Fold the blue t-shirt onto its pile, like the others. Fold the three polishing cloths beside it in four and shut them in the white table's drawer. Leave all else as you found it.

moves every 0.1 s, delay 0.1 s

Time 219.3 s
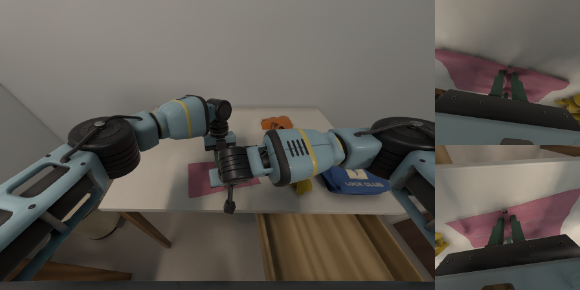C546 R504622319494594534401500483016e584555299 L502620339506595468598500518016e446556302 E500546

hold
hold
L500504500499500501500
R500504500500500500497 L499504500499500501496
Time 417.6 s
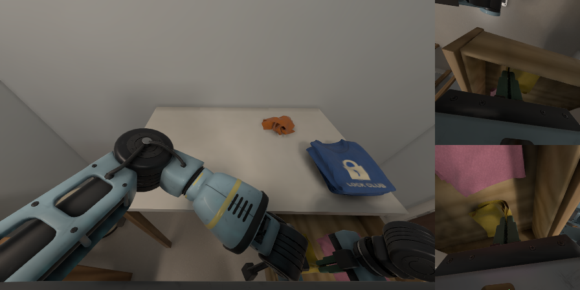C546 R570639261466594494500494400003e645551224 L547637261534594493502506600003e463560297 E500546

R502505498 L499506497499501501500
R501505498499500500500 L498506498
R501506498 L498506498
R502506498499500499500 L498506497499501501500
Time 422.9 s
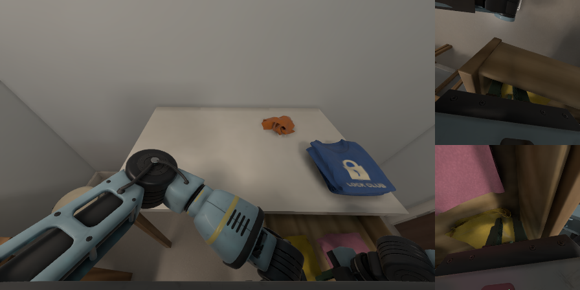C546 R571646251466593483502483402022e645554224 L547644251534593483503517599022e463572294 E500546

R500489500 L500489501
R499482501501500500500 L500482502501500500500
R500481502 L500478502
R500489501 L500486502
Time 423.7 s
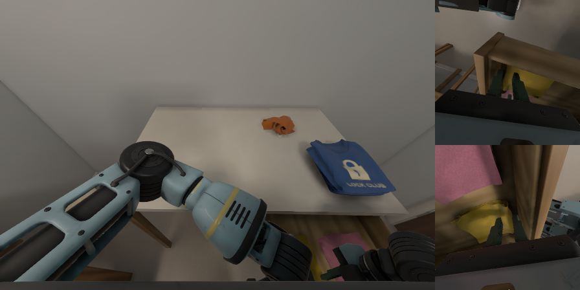C546 R571638252466593484502484401022e645549222 L547636252534593484503516599022e462568295 E500546

R500491518498499501500 L499489514e495487505
R500484527497500500500 L497480522502499500500
R499477531 L496473526502499499500
R499472530499502499500 L494468526502500497500
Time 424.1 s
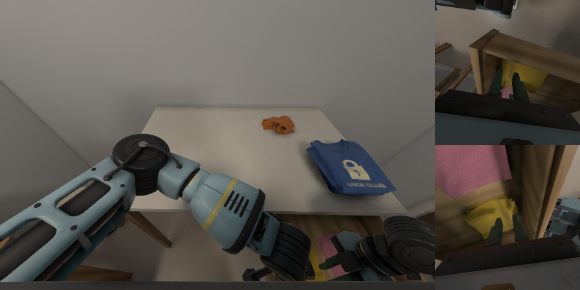C546 R571634259465592481503481402022e645552225 L547631257534593486503514599022e460563297 E500546

R499470528501504498500 L490465525503499495503
R499469526502504497500 L488464523504499494500
R499469525502504497503 L486465522503499494500e471479506
R499471525502506498500 L485469521503499494500
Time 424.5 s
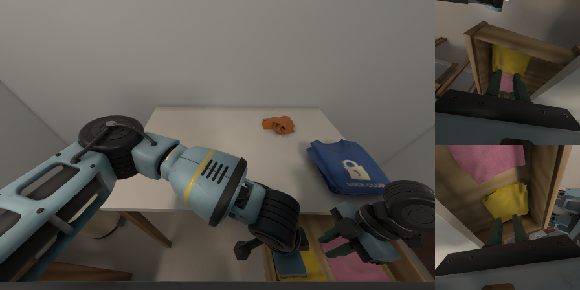C546 R570621272467593483498482402022e644554229 L543616268540591490503509600025e449554301 E500546

R499473526502508498500 L485472520502498494500
R498474525502511498500 L484477517502498493500
R497475524503515497500 L483482515502497492500
R496476525503516497500 L480483514502497491500
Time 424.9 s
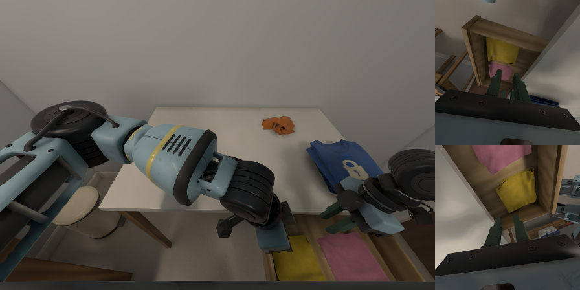C546 R570609283469595490485485402025e643555235 L536603277549587495501505600025e435548303 E500546

R496475527503516498500 L478483515502497491500
R496474529503516498500e493501523 L476483515502497491500
R495474530503516497500 L474484515501497491503e455499490
R494475531503516497500 L473484515501497491500
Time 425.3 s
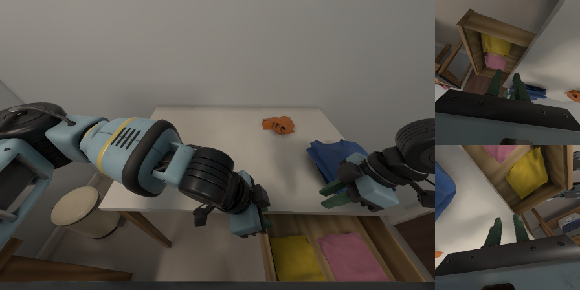C546 R568597295472596502461491408025e641556243 L526595283561579500497502600025e417549301 E500546

R494478533503516497503 L473484515502497491500
R495483534503516497500 L474487513502497491500
R495487534503516498500 L474488512502497491500
R495493535503516498500 L475488511502497491500
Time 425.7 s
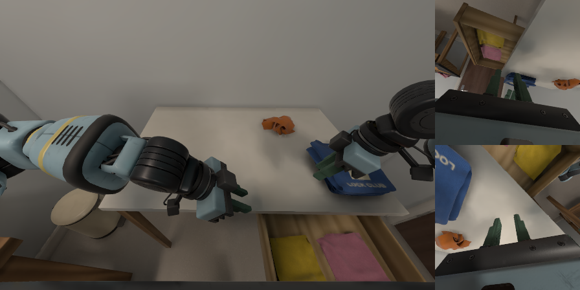C546 R566588309478597512439497421028e635558257 L514588290572570505492501600028e398549294 E500546

R495498537503516499500 L475489511502497490500
R494501540504516500500 L474490511501497490500
R493503543504516501500 L474489510501496490500e467502471
R493505545504515501500 L474490509502496490500e469501469
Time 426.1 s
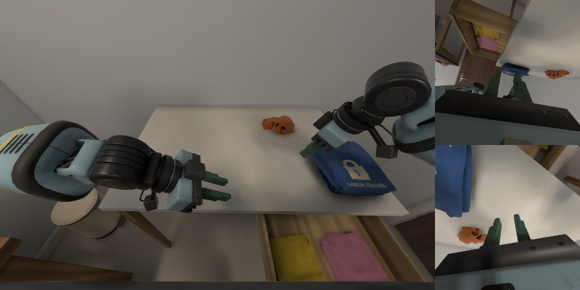C546 R563586326484596521421501438028e628560268 L503583295581558510488499599028e381552282 E500546

R494506545504515501500 L475491509502497490500
R494507545504515501500 L476492509502497490500
R495509544504515500500 L476493508502496489500
R495509542505515500500 L477494506501496489500
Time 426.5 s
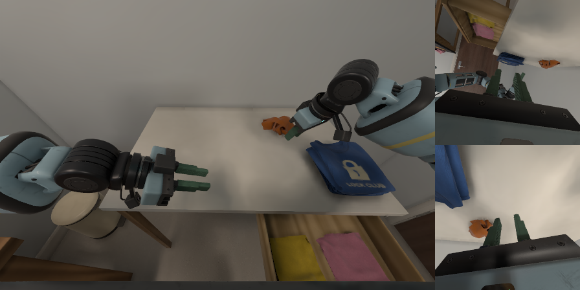C546 R560589346489595529409502459028e618562278 L491579299588545516482499598028e369554269 E500546

R496509541505515501500 L478495506501497489500
R498510540504514501500e479500516 L478497506502497490500
R499512539503512501500e479499515 L478499506503496491500
R499514539503509501500 L477500505503495491500
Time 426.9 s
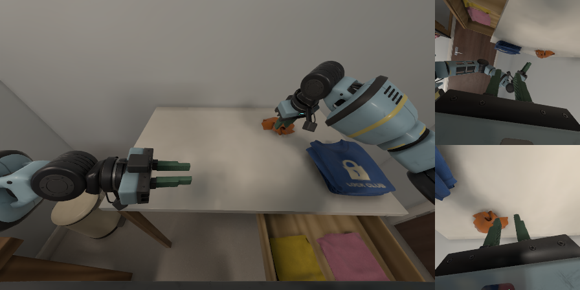C546 R558593364495593536402503480028e608563287 L481577301593529522477500597028e361557255 E500546

R499518540503507502500 L477500504502496492500
R500522539503507502500 L478500504503496492500
R500525536503507501500 L480500504503496491500e494509475
R500523527503506501500 L484501502502496493500
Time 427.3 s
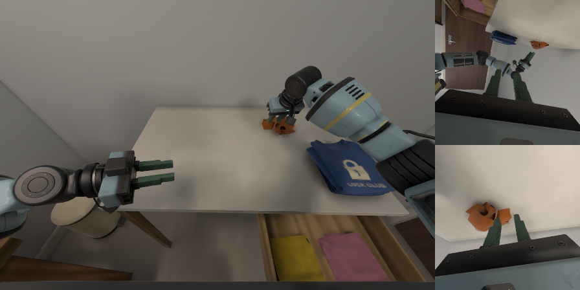C546 R558601381498592540400501494028e596564293 L471576303594516529471500596028e357562242 E500546

R501518517502504501500 L490500501502497495500
R501510508 L496500500
R501503503501500500500
L500500500500500499500
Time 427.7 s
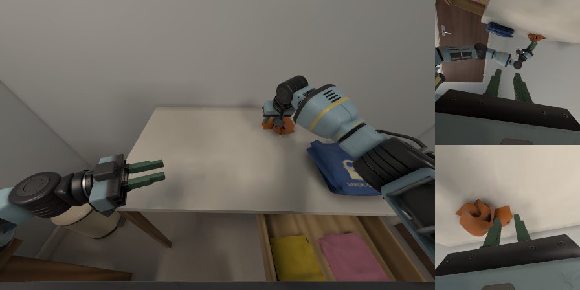C546 R558609389500591542400500500028e588565296 L466577304594508533467500594028e355564236 E500546

hold
hold
R501504502
R502508505500501500497
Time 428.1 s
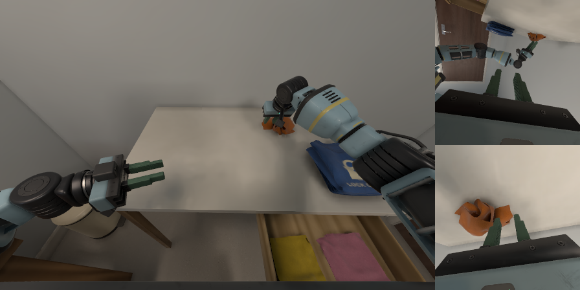C546 R558609390500591542400500500028e589566296 L466577304594507533466500594028e355565236 E500546

R502512508
R503514510
R503513508
R502509506
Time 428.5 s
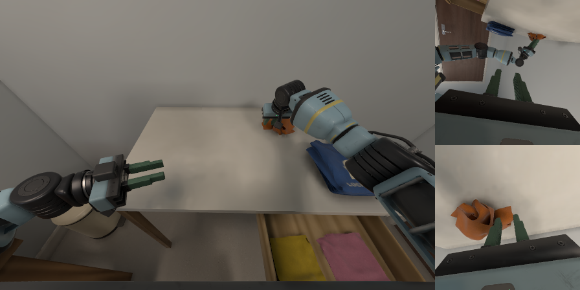C546 R559614393500591542400500501025e585566297 L466577304594507533467500594028e355565236 E500546

R502504503
hold
hold
hold
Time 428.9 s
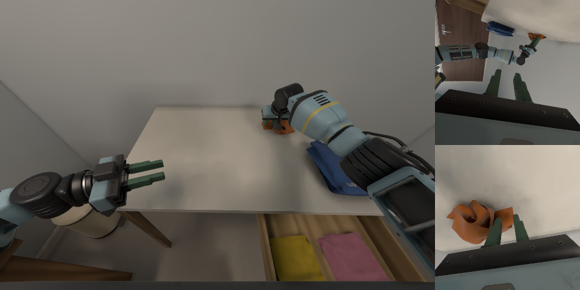C546 R560616394500591542400500501025e583567297 L466577304594507533467500594028e355565236 E500546

R501501501
R503503502
R503505503500500499500
R504507503
R502506502
